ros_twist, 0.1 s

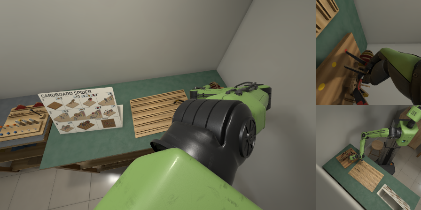R 112 -674 134, -64 -40 -66, 50 -87 5, 2, tips 16 36 124, 24 52 125, 6 54 125, -10 43 56. Base. Head -52 58. Camera 93 -55 822, 33 -42 -85, -79 -62 0

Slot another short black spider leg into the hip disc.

twist: {linear: {x: -0.001, y: -0.002, z: -0.035}, angular: {x: 0.00, y: 0.00, z: 0.00}}
gripper: {position: 0.000}
thumb: {thumb_x: 0.000, thumb_y: 0.000, thumb_z: 0.000}
index: {index_x: 0.000, index_y: 0.000, index_z: 0.000}
middle: {middle_x: 0.000, middle_y: 0.000, middle_z: 0.000}
ring: {ring_x: 0.000, ring_y: 0.000, ring_z: 0.000}
cmd_vel: {linear: {x: 0.000, y: 0.000}, angular: {z: 0.00}}
head: {pan: 0.00, tilt: 0.00}
